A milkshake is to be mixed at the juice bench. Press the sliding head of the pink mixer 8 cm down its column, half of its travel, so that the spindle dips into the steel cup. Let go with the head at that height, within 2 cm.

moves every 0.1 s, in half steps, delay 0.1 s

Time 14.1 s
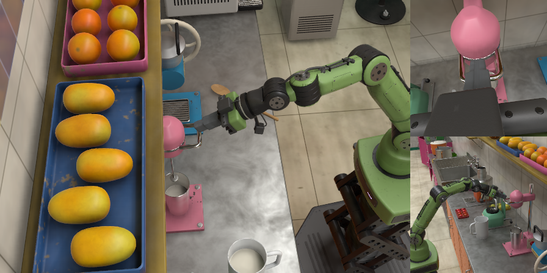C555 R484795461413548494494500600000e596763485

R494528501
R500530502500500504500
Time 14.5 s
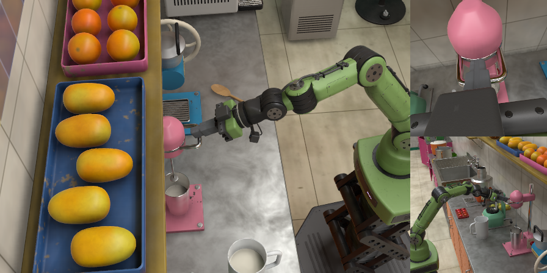C555 R482800461410543495494500600000e594764486

R502558502
R504560502
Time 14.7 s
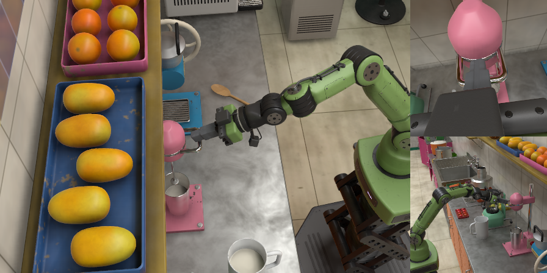C555 R482805461410542495494500600000e592766487

R504560502
R504556502
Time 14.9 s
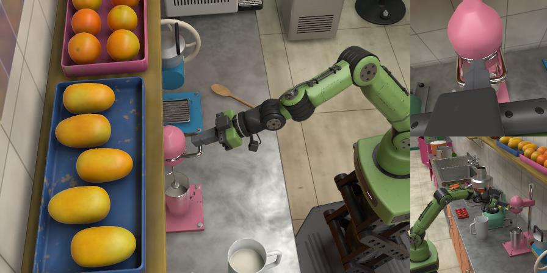C555 R482811461410542495494500600000e591767488

R504546502
R504538502
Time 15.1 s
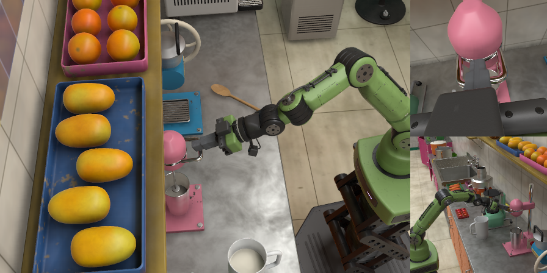C555 R482817461409542495494500600000e589768488

R504522502
hold
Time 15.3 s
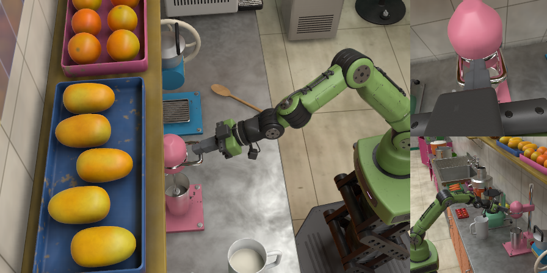C555 R482821461410542495494500600000e588770489

hold
hold
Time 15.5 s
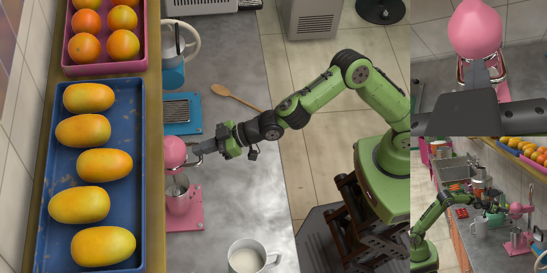C555 R482822461410543495494500600000e588770489

R522482504500500498540
R544464504500500498540
R570454506500500500540
